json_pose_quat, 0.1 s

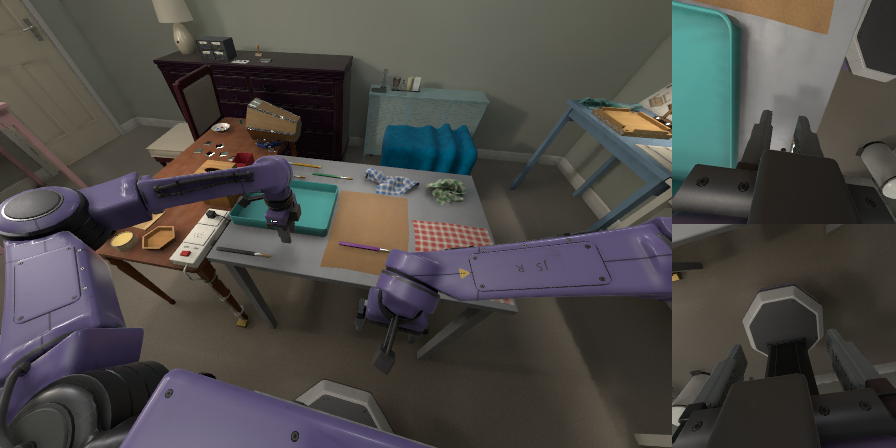R 290 -46 106, 0 0 -100, 0 -100 0, 94. L 491 248 86, 0 0 -100, -100 -5 0, 28. Base. Camera 126 18 591, 64 15 -75, 23 -97 0
{"right": {"position": [0.290, -0.046, 0.106], "rotation": [0.000, -1.000, 0.000, 0.001], "gripper": 0.094}, "left": {"position": [0.491, 0.248, 0.086], "rotation": [0.000, 0.724, -0.690, 0.002], "gripper": 0.028}, "base": [0.000, 0.000, 0.000]}

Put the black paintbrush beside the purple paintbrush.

{"right": {"position": [0.290, -0.046, 0.107]}, "left": {"position": [0.477, 0.294, 0.088], "rotation": [0.001, 0.726, -0.688, 0.001]}}
